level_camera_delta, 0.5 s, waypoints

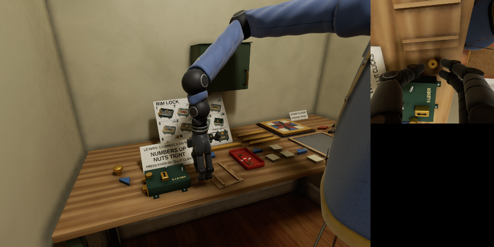R 41 436 630, 0 100 0, 28 0 -96, 34, tips 0 -29 176, 15 28 178, -15 27 178. Base. Camera 484, -2 34 94, 100 5 0

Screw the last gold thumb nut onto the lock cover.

R499525500500500500499t500500500i500498500m500500500 B500499500
